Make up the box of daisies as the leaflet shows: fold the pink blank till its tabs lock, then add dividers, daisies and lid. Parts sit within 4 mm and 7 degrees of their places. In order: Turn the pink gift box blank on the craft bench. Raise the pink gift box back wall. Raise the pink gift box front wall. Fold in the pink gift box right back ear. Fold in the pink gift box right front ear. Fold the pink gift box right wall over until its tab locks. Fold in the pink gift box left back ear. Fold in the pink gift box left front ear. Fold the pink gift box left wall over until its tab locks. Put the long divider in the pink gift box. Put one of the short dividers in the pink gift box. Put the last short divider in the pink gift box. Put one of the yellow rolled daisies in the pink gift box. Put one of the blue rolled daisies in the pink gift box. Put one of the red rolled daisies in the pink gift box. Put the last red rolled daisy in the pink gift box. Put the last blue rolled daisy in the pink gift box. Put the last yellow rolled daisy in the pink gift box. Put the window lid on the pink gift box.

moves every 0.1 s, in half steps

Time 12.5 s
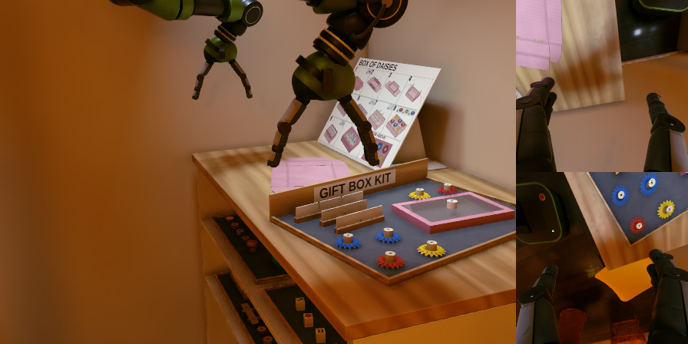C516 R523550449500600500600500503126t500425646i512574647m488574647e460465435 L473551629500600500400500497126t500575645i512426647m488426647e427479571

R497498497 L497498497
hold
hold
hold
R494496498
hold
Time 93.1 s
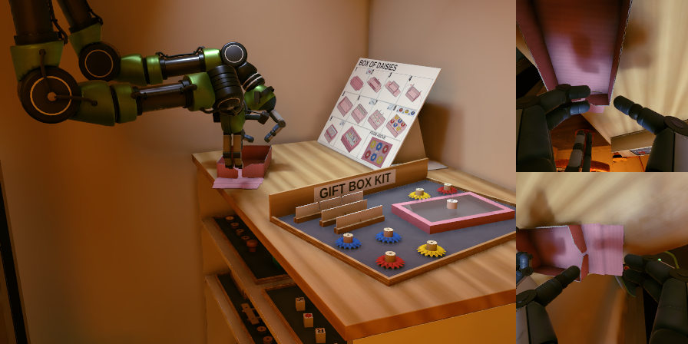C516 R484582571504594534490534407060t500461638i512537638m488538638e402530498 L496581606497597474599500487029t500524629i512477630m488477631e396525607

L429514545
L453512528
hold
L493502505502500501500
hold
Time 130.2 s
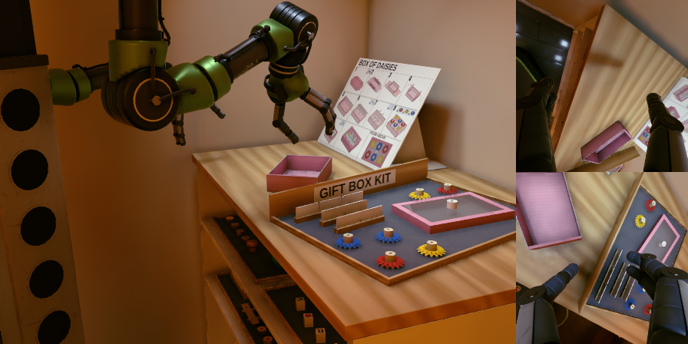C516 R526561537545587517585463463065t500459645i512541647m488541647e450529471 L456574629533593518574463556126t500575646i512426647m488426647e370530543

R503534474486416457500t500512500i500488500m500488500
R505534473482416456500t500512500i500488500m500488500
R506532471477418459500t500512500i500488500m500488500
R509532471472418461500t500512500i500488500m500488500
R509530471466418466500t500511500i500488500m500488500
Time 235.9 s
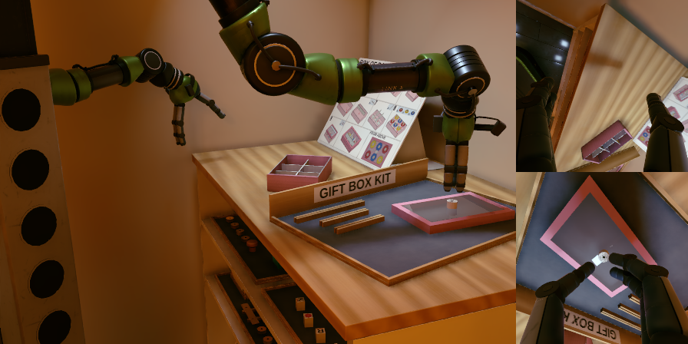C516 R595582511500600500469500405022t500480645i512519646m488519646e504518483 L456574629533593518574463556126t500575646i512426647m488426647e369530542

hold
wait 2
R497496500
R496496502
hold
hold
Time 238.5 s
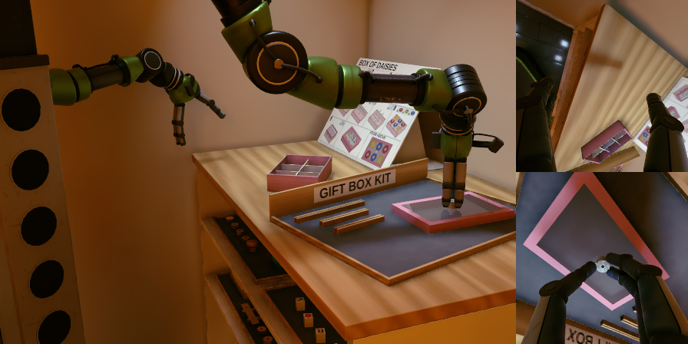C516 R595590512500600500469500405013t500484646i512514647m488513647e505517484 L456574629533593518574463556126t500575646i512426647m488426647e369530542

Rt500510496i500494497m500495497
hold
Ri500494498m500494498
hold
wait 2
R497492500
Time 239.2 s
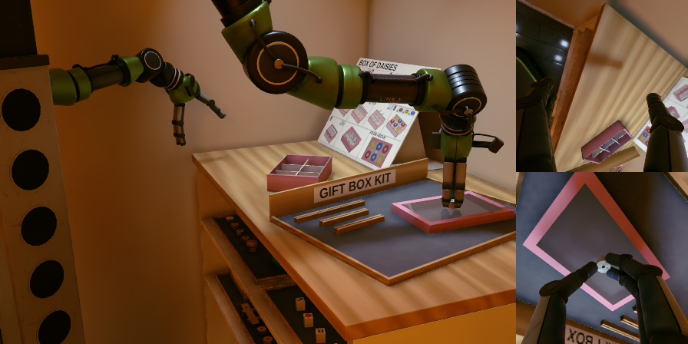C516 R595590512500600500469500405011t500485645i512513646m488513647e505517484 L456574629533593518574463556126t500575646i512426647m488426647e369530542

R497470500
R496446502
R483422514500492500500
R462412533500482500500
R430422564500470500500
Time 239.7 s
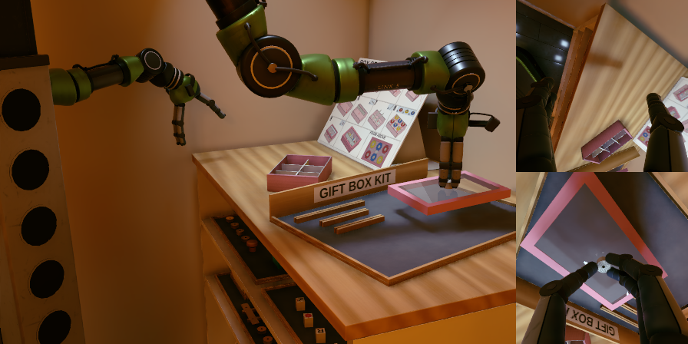C516 R592579514501600500474500403011t500486645i512514647m488513647e502519484 L456574629533593518574463556126t500575646i512426647m488426647e369530542

R406440591500462500500
R385460609499458502500
R377470619499458502500
R374476622502456501500
R374478622502456501500
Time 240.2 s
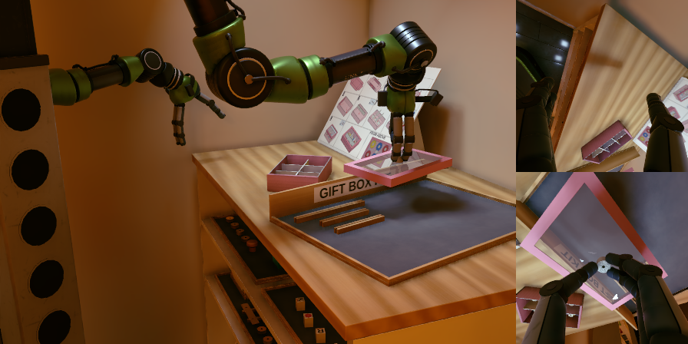C516 R570571536501600500502500400011t500486645i512514647m488513647e490524488 L456574629533593518574463556126t500575646i512426647m488426647e369530542

R374480622502456501500
R373480620502456501500
R371480622502456501500
R371480622502456501500
R373480623502456501500
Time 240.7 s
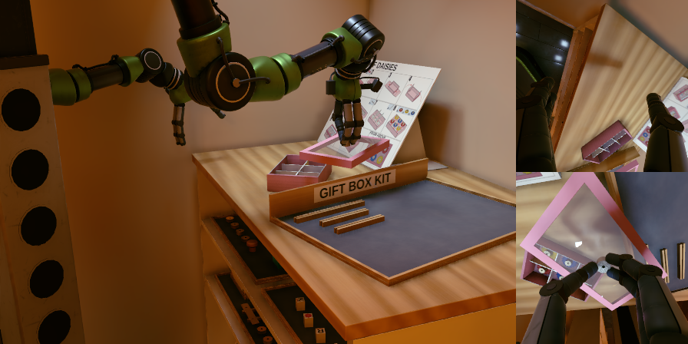C516 R545568560501600500532500405011t500486645i512514647m488513647e481526493 L456574629533593518574463556126t500575646i512426647m488426647e369530542

R374486622500456503500
R379502616500456503500
R391518605502458501500
R423530573502468501500
R455532541
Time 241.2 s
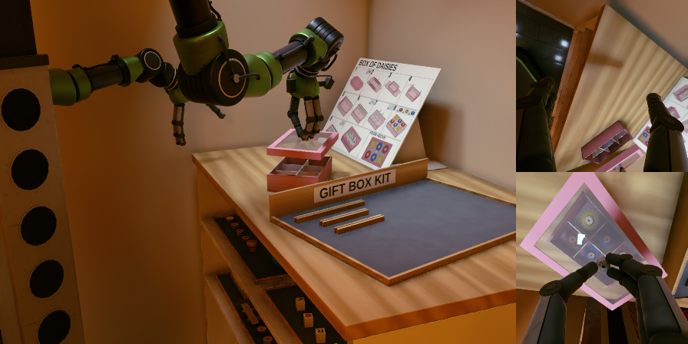C516 R524570580500600500556500417011t500486645i512514647m488513647e478525500 L456574629533593518574463556126t500575646i512426647m488426647e369530542

R480524515
R493514502
hold
hold
hold
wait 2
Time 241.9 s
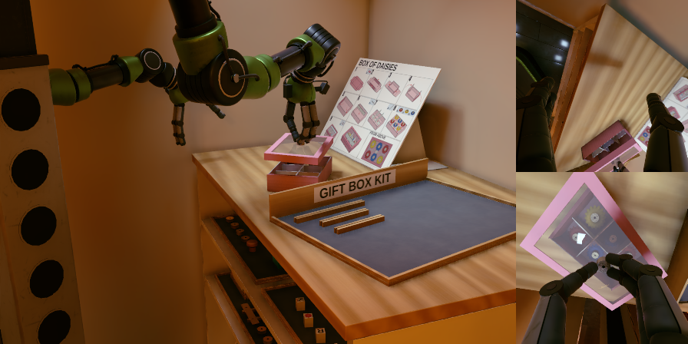C516 R523572581500600500558500418011t500486645i512514647m488513647e478525500 L456574629533593518574463556126t500575646i512426647m488426647e369530542

hold
R500498497t500507498i500493497m500493497
hold
hold
R492516494499496486500
R486532491496496473500
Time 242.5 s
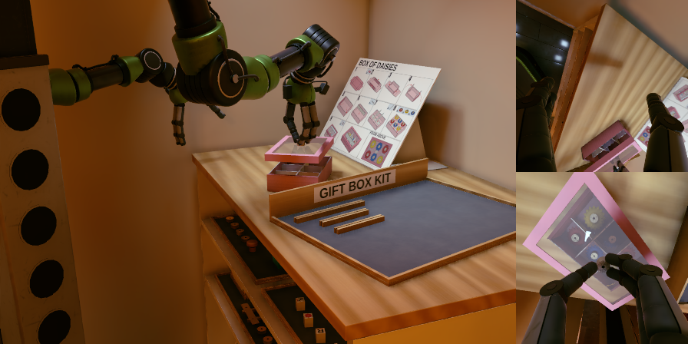C516 R523574581503600500558498419011t500485645i512513646m488513646e477525500 L456574629533593518574463556126t500575646i512426647m488426647e369530542

R484540491496496473500
R490534494500498482500
R495526496
R500520497
R503514500
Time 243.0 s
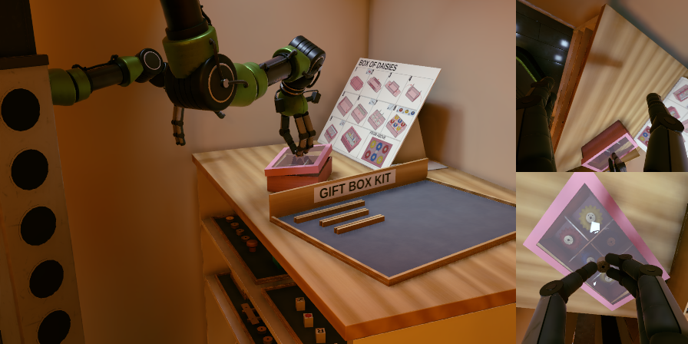C516 R522580580513599499559492420011t500485645i512513646m488513646e473527497 L456574629533593518574463556126t500575646i512426647m488426647e369530542

R506506502
R510502503
R510500503
R509502502498500506500
R507504501497500513500
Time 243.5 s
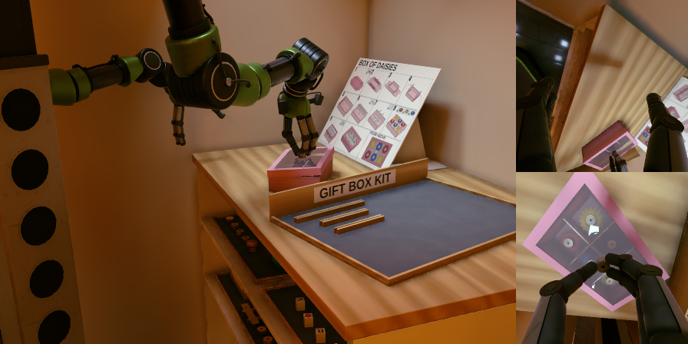C516 R523581580511599499559492420011t500485645i512513646m488513646e474526498 L456574629533593518574463556126t500575646i512426647m488426647e369530542

R507506501496500517500
R504510501496500517500
R500512500497500513500
R498512499
R497514497
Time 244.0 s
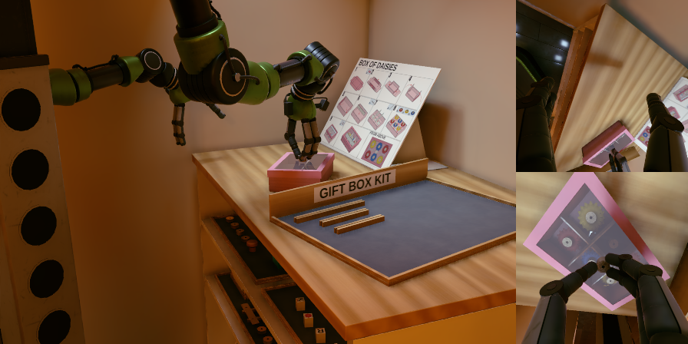C516 R524583581502600496559496420011t500485645i512513646m488513646e478525501 L456574629533593518574463556126t500575646i512426647m488426647e369530542

R498514499
hold
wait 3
Rt500506498i500496498m500495498
Rt500502499i500498499m500498499
Rt500499500i500501500m500501500
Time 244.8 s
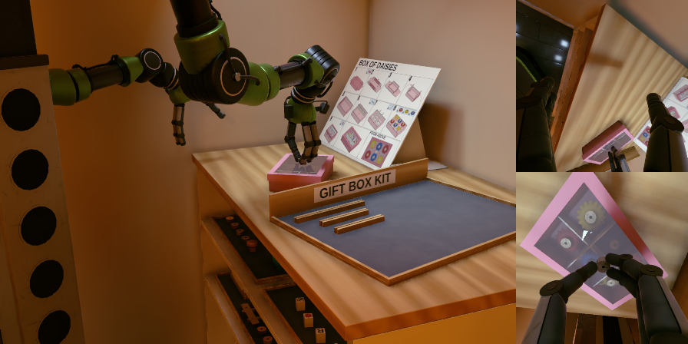C516 R524585581502600497559496420012t500485645i512514646m488513646e478525502 L456574629533593518574463556126t500575646i512426647m488426647e369530542

Rt500498500i500502500m500502500
Rt500497500i500503500m500503500
Rt500496500i500504500m500504500
Rt500492500i500508500m500509500
hold
Rm500505500
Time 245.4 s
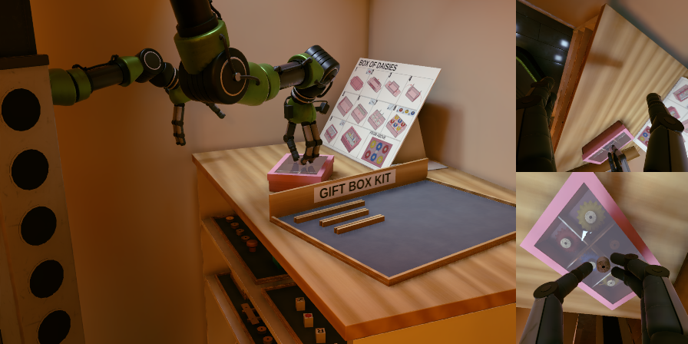C516 R524585581502600496559496420028t500477645i512521646m488522646e478525502 L456574629533593518574463556126t500575646i512426647m488426647e369530542

hold
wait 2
R498494499
R498476499
R495452496
R488426490
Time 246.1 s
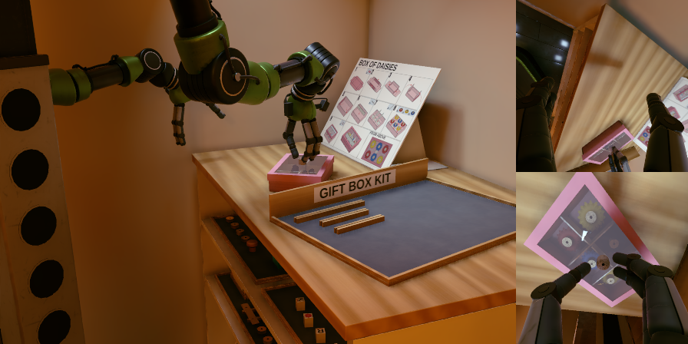C516 R524582581502600497559496420031t500475645i512523646m488523646e478525501 L456574629533593518574463556126t500575646i512426647m488426647e369530542

R474410481
R456406468
R441408458
R432412451
R432418451
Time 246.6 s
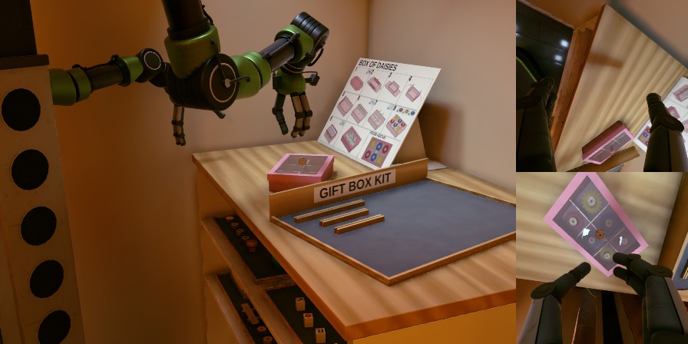C516 R516565575503600497559496420031t500475645i512523646m488523646e473527496 L456574629533593518574463556126t500575646i512426647m488426647e369530542

R448440462
hold
hold
hold
hold
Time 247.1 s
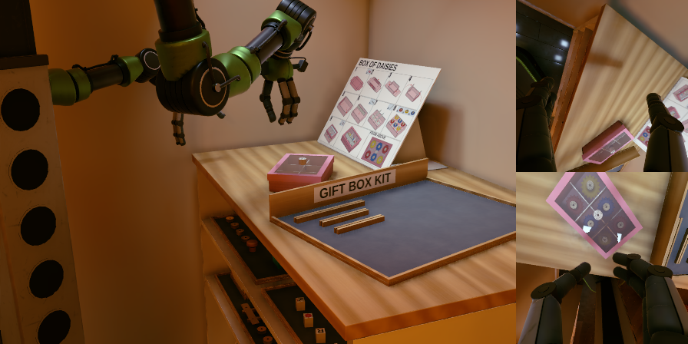C516 R510557570502600497559496420031t500475645i512523646m488523646e470528492 L456574629533593518574463556126t500575646i512426647m488426647e370530542

hold
hold
hold
hold
hold
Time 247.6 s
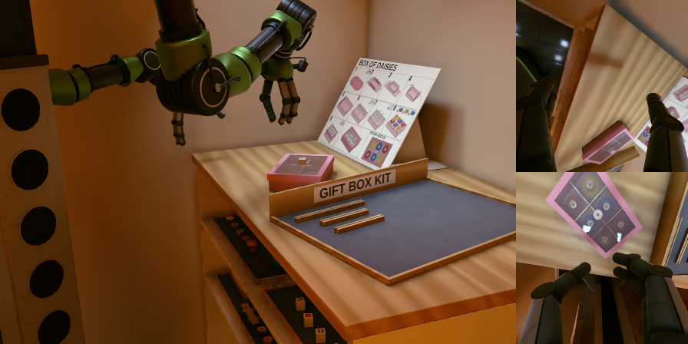C516 R510557570502600496559496420031t500475645i512523646m488523646e470528492 L456574629533593518574463556126t500575646i512426647m488426647e369530542

hold
hold
hold
hold
hold
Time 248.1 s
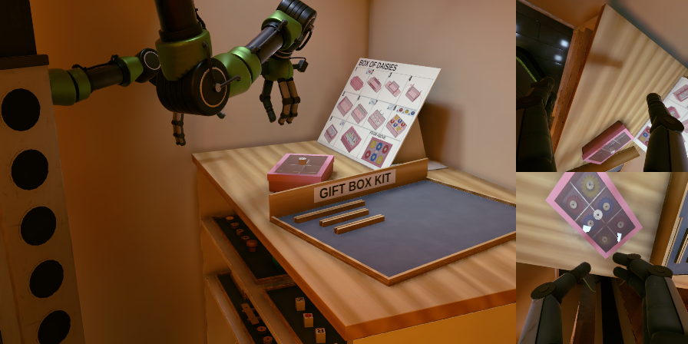C516 R510557570502600496559496420031t500475645i512523646m488523646e470528492 L456574629533593518574463556126t500575646i512426647m488426647e369530542

done
